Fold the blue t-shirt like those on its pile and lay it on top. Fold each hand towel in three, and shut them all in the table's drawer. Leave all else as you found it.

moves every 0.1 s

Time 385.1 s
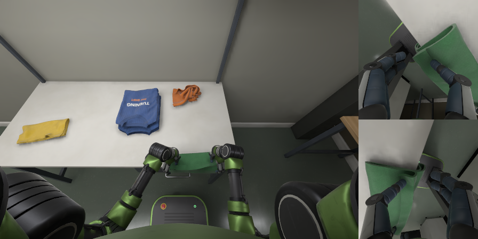C558 R552718311500597475541477412050t500466645i512533647m488533646e552654223 L489718309499597474569519570050t500534645i512467646m488467647e437656234 E500557

R500501516t500499500 L499500516
R500500516 L499500516
R500500516 L500500516
R499500514 L500500514
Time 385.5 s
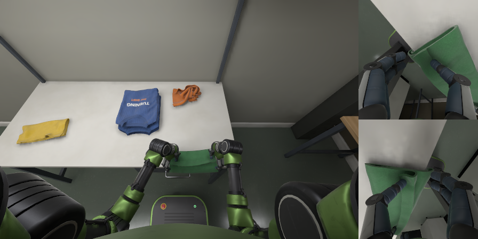C558 R552718316500597475541477412049t500467645i512533647m488533646e553656228 L489718314499597474569519570050t500534646i512467646m488467647e440657237 E500557

R499500512 L500500512
R500500507t500498500 L500499508
R500500504
Lt500501500
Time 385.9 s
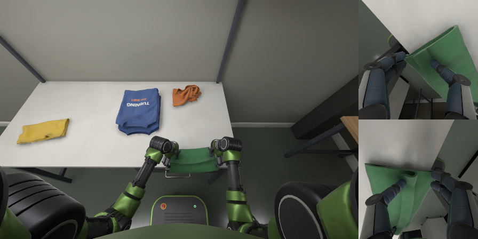C558 R552718319500597475541477412049t500467645i512533647m488533646e553656231 L489718317499597474569519570050t500534646i512467646m488467647e441657240 E500557

Rt500497501
hold
R500500499
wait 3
R500500502 L500500503
R500500505 L500500506
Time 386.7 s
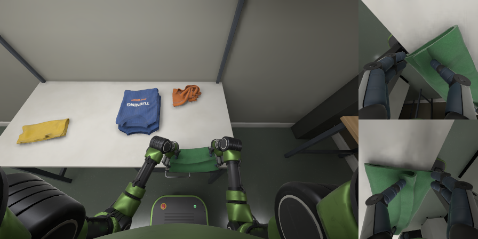C558 R552718319500597475541477412050t500466646i512533647m488533646e553656232 L489718317499597475569519570050t500534645i512467646m488467647e441657240 E500557

R500500510 L500500511
R500500514 L500500515
R500500516 L500500517
R500500516t500499500 L500500518
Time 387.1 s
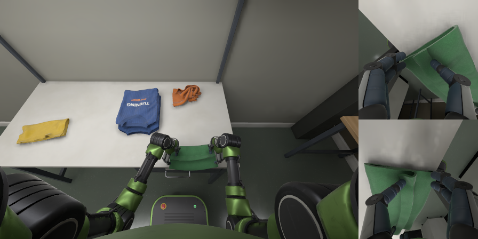C558 R552718324500597475542477412051t500466646i512533647m488533646e554657236 L489718322499597474569519570050t500534645i512467646m488467647e443657244 E500557

R500500516 L500499518
R500500516 L500499518
R500500516 L500499518
R500500516 L500500518
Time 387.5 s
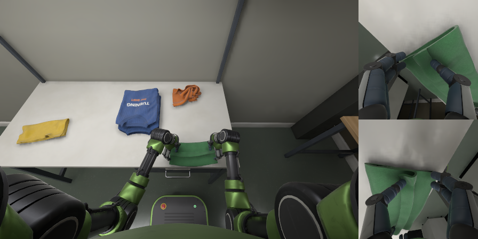C558 R552718329500597475542477412050t500466645i512533647m488533646e554657241 L489718328499597474569519570050t500534645i512467646m488467647e445657249 E500557

R500500516 L500500518
R500500516 L500500518
R500500515 L500499518
R500500515 L500499518
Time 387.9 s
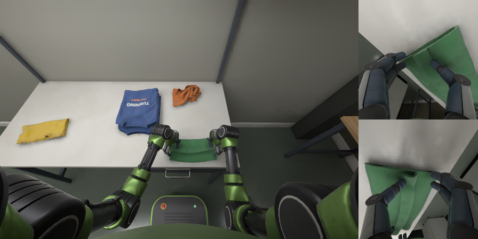C558 R552718334500597475542477412050t500466645i512533647m488533646e554657247 L489718334499597474569519570050t500534645i512467646m488467647e447657255 E500557

R499500512 L500499515
R499499510 L500499511
R500497505t500498501 L500497506
R500494502 L499495501t500501500
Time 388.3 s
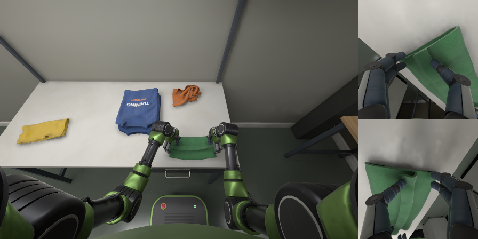C558 R552717338500597475542477412050t500466646i512533647m488533646e554657250 L489718338499597474569519570050t500534645i512467646m488467647e448656259 E500557

L499494499
hold
Rt500499500 L500498499
Lt500499500
R500499499t500500499
hold
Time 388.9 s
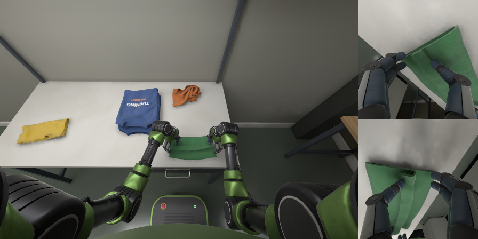C558 R552717338500597475541477412051t500465646i512533647m488533646e554657250 L489716338499597474569519570050t500534645i512467646m488467647e448656259 E500557

R499498499t500509500i500492500m500492500
R496497500t500512500i500488500m500488500
R493494502502500500500t500512500i500488500m500488500
R490491505503500500500t500511500i500489500m500489500
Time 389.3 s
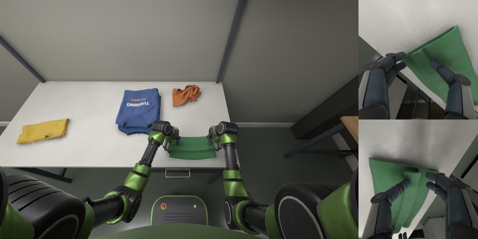C558 R551715339500597476541478412028t500477646i512522647m488522646e554657250 L489716338499597474569519570050t500534645i512467646m488467647e448656259 E500557

R487489506504500500500t500508498i500494499m500495499
R485490506504500500500t500503500i500497500m500498500
R484493506504500499500t500506498i500495499m500496499
R482496505503499499500t500514494i500489496m500489496
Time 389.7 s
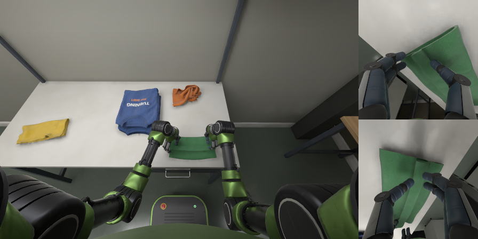C558 R546713341501598480541481411014t500485644i512515646m488516646e554657250 L489716338499597474569519570050t500534645i512467646m488467647e448656259 E500557

R481498505503499498500t500502500i500498500m500499500
R481499505503499498500t500505499i500495499m500495499
R481500505503499498500t500492503i500505502m500504502
R482501505503499498500t500494503m500503502
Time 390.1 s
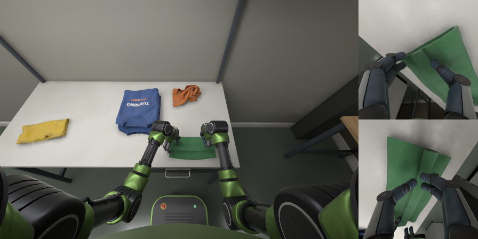C558 R540712343504598483542483411009t500487644i512513645m488513645e554657251 L489716338499597474569519570050t500534645i512467646m488467647e448656259 E500557

R481501505503499498500
R481501504503499498500
R483500504503500499500t500499500
R486500503503500499500
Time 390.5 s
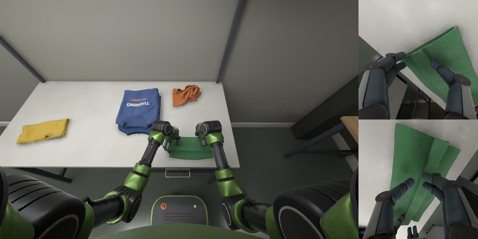C558 R534713345506599486542485411015t500483646i512516646m488516647e553657252 L489716338499597474569519570050t500534645i512467646m488467647e448656259 E500557

R490502502
R494507501
R498511500
R500514499
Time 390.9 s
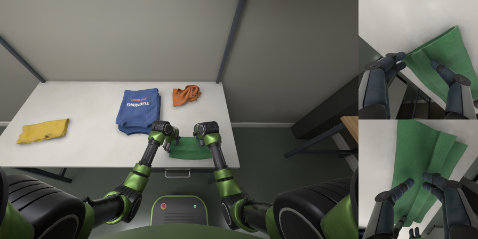C558 R532716346506599487542486411016t500483646i512516646m488516647e553657252 L489716338499597474569519570050t500534645i512467646m488467647e448656259 E500557

R500513499
R500512499
R500510499
R500508499
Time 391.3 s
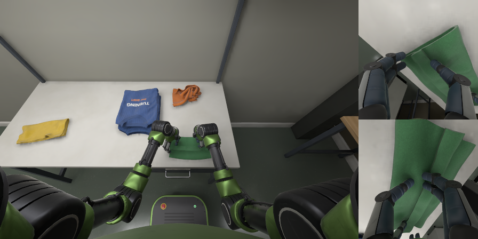C558 R532720346506599487542486410015t500483645i512516646m488516647e553657252 L489716338499597474569519570050t500534645i512467646m488467647e448656259 E500557

R500506499
hold
R501503499
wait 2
R501502497501500500500t500489501i500510501m500510500
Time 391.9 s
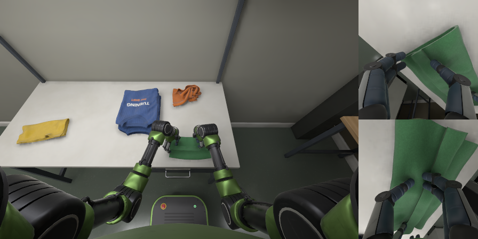C558 R532720346506599488542486410015t500484645i512516646m488516647e553657253 L489716338499597474569519570050t500534645i512467646m488467647e449656259 E500557

R502501496t500478500i500521500m500521499
R502501495502500501500t500466499i500532499m500533498
R502501495502500501500t500460498i500535497m500537497
R502502495502500501500t500465497i500522498m500531497
